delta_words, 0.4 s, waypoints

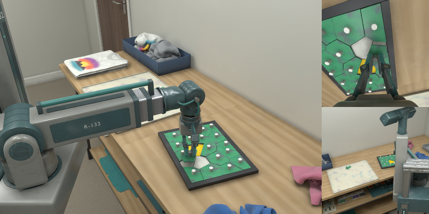R 79 684 867, 0 100 0, -99 0 -11, 12. Base. Camera 743, -2 50 87, 100 3 0

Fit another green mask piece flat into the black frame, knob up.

R right 1 down 7 tipaway 0 close 12 B500500500
